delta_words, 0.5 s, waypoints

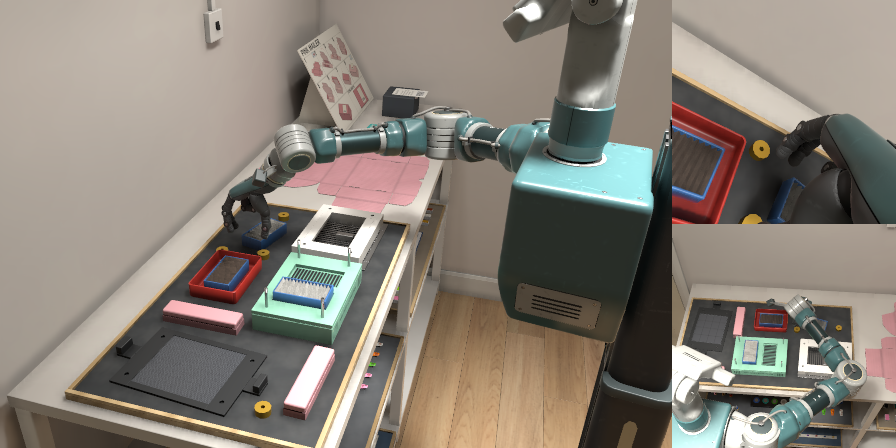R -173 662 1193, 0 100 -1, -91 0 43, 62, tips 15 8 124, 24 85 125, 7 85 125, -10 40 65, -22 40 58. Base. Camera 743, 1 48 88, 100 -2 0

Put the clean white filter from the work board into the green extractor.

R right 25 down 13 away 76 cw 7 open 1t500500500i500500500m500500500r500500500l501499502 B500500500
